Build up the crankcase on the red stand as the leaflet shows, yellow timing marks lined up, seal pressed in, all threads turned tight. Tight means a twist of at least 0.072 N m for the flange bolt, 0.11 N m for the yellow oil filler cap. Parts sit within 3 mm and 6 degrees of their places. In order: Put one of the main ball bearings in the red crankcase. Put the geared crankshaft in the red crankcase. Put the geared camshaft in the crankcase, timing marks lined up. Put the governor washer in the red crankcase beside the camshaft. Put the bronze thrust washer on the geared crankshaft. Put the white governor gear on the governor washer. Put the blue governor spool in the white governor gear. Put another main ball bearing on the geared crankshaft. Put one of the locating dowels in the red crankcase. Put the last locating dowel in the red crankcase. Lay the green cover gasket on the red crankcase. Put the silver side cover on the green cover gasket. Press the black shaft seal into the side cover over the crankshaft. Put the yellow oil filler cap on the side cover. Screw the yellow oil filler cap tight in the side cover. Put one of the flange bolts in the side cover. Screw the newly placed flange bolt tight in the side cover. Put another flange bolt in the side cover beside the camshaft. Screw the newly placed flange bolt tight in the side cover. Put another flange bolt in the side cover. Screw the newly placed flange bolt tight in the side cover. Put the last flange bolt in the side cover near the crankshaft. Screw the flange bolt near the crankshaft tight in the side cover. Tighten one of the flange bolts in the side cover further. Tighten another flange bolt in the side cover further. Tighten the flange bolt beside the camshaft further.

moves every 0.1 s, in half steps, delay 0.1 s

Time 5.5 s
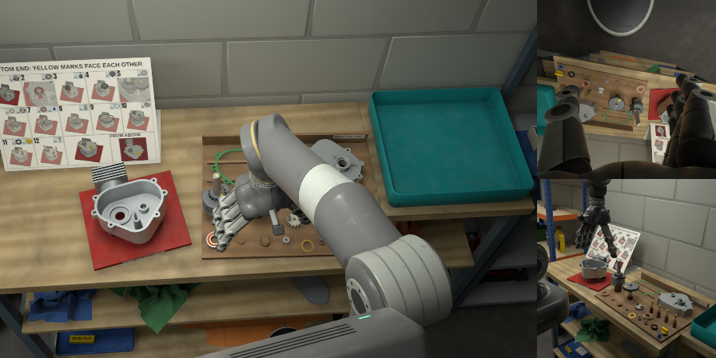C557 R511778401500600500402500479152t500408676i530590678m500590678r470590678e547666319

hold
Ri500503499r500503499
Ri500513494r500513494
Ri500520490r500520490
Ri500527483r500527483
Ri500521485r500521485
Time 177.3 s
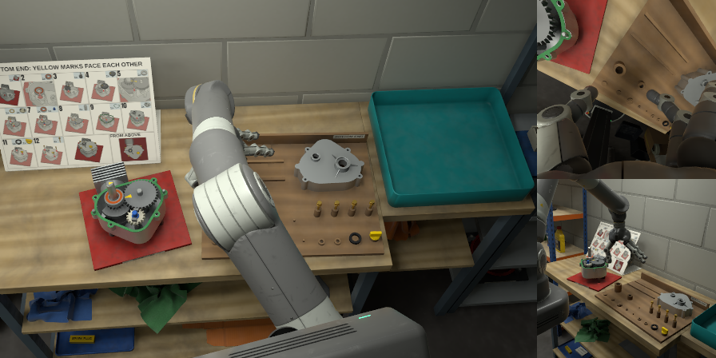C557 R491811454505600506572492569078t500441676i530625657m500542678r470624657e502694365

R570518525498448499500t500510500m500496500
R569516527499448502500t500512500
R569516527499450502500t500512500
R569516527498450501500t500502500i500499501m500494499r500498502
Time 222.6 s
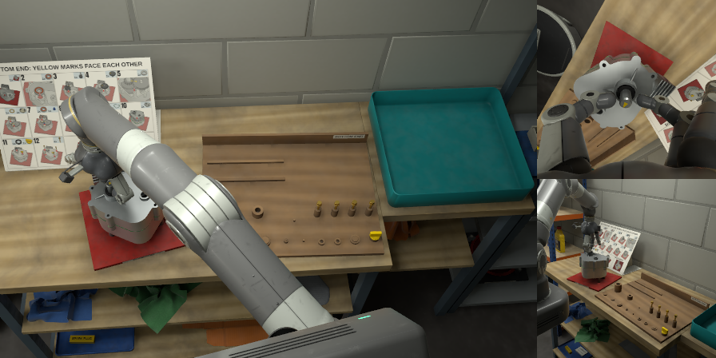C557 R423814443500600500432500573028t500473658i530624657m500524660r470620662e485718371

Rt500503500m500496500
Rt500503500m500498500
Rt500501499i500499501m500495498r500504496
R500500500t500502500i500501500m500499500r500505495
R500502500t500502499i500498501m500496498r500505496
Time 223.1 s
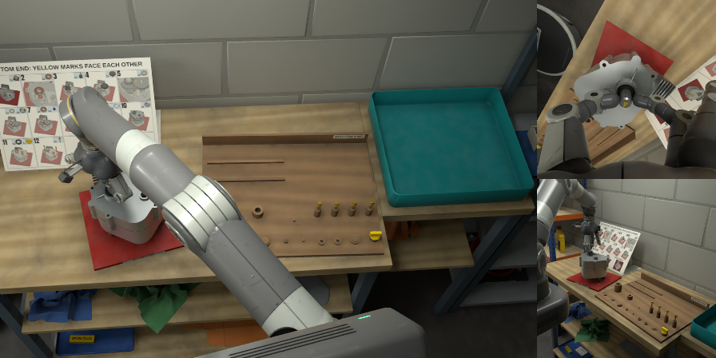C557 R423814443500600500432500573018t500477658i530624657m500518659r470619662e485718371

R500504500t500501500i500500499m500502501
R500506500i500501499
R500508500i500503497r500504496
R500510500
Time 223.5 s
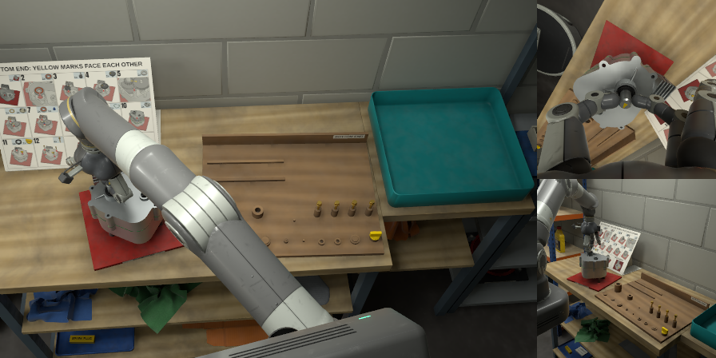C557 R423815443500600500432500573018t500478658i530621660m500519660r470622659e485718371

R500510500i500505496
Ri500505496r500504496
R500508500t500501501
hold
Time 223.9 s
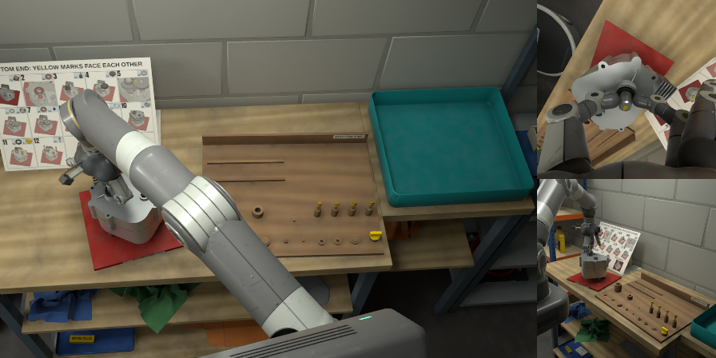C557 R423816443500600500432500573019t500478657i530623658m500520659r470621660e484719372

hold
R500512500
R500516500m500500501
R500520500
R500524500
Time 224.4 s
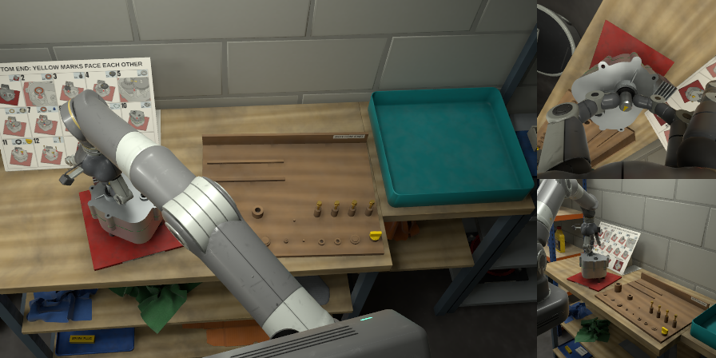C557 R423816443500600501432500573019t500478657i530625657m500520659r470622660e484719372

R500528500t500501500i500499501m500498500r500503498
R500532500t500502500i500497503m500495499r500500499
Rt500504499i500493506m500492498r500496504
Rt500507499i500491507m500489497r500492506
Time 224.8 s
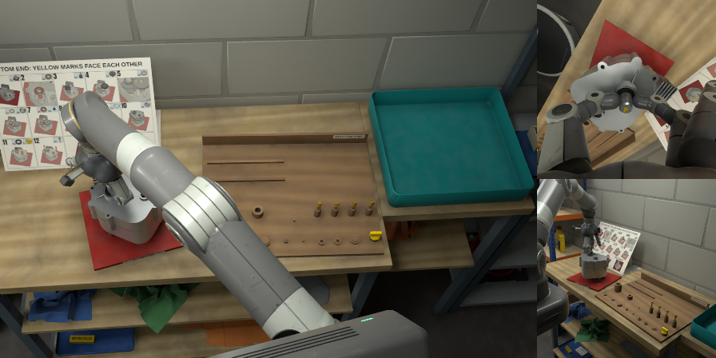C557 R423817443500600501432499573016t500479655i530622660m500518657r470621660e484719372

Rt500507499i500492506m500489496r500492506
Ri500492506m500490497r500492506
Rt500505500i500492505m500491498r500492505
Ri500492505m500492498r500492505
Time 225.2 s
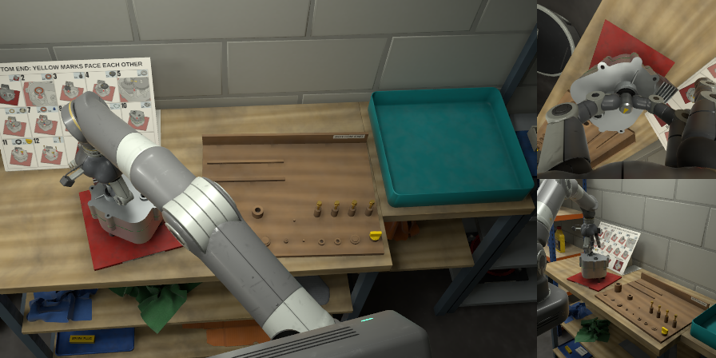C557 R423817443500600501432500573014t500480654i530611668m500517656r470611667e484719372

R500522500t500503500i500495503m500494499r500495503
R500514500t500501500i500502499m500498500r500502499
R500502500t500499500i500505497m500501500r500505497
R500490500t500498500i500505497m500502500r500505497
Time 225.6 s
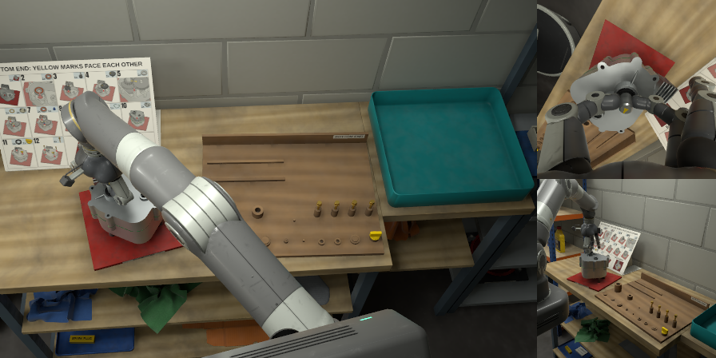C557 R423817443500600500432500573015t500479654i530609669m500517656r470609669e484719372

R500478500t500497500m500503500
R500466500t500497500m500503500
R502464501i500502499m500503501r500502499
R500464500t500498501i500504497m500503501r500504497
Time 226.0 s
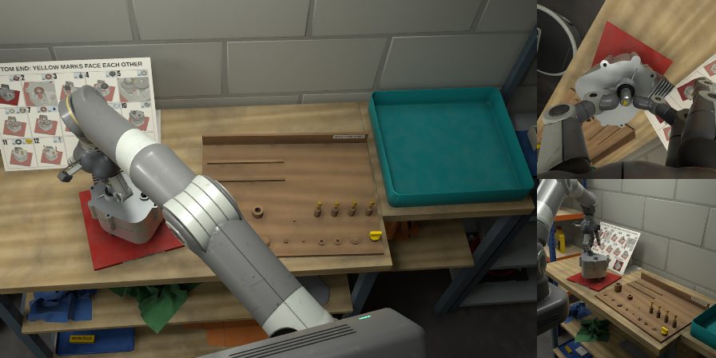C557 R423811443500600500432500573021t500476654i530613667m500520657r470613667e485717371

R500464500t500497502i500507494m500504502r500507494
R500472500t500497503i500505496m500504503r500508493
R500484500i500510491r500508494
Ri500509492r500505496
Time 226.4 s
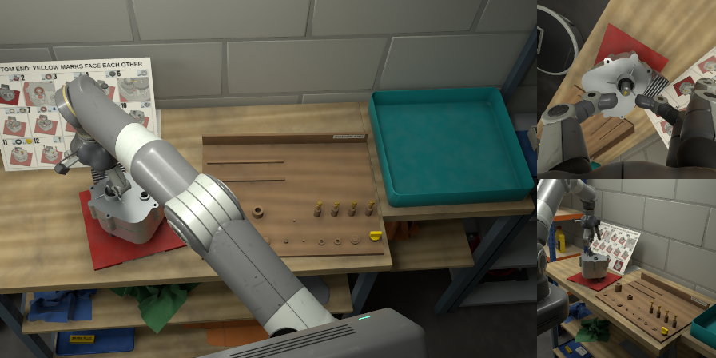C557 R423805443500600500432500573028t500473657i530618663m500525659r470622659e486715370

Rt500499501i500505496r500503498
Ri500505496m500501500
Ri500505496r500504497
Ri500503497r500502498
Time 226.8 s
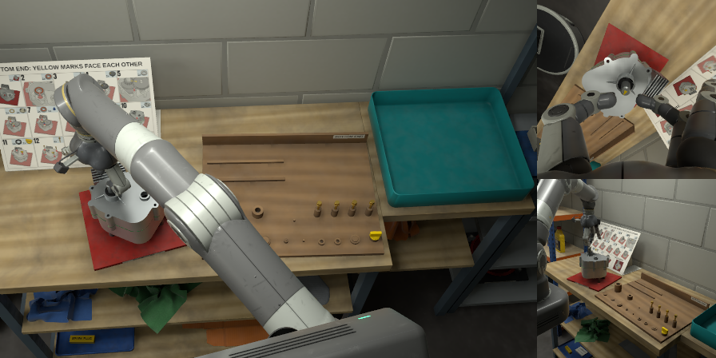C557 R423804443500600500432500573030t500472658i530623659m500525660r470624658e486715370

hold
R504498499500502500500t500505500m500496500
R519488499500512500500m500495500
R536478497500526500500t500505500
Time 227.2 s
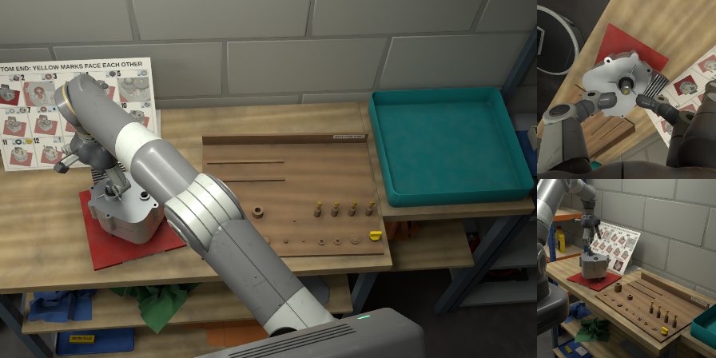C557 R424804443501600500435500576024t500475658i530624657m500523660r470624657e487713370

R559480495501542498500t500503500m500496500e516454473
R580488495501556498500t500503500
R597494495501566496500t500501499i500498502m500495498r500498501
R607498496501572496500t500501500i500501500m500499500r500500499
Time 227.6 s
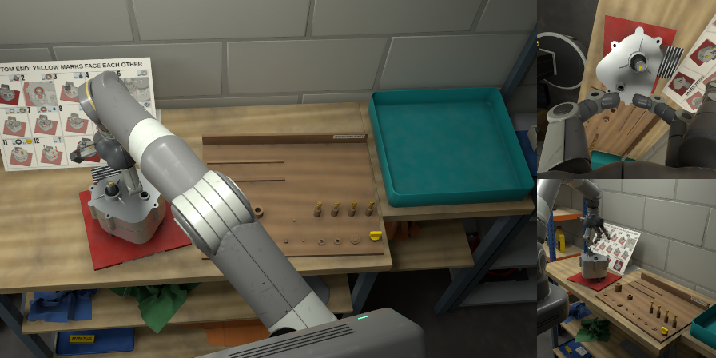C557 R441801442502600500471500596017t500478658i530624657m500518659r470624658e492702363

R609500495501576496500t500502498i500498502m500495498r500499501
R610500493499576496500t500501500i500500499m500501501r500502499
R610500493497576495500
R609500494497576495500t500500501i500503497
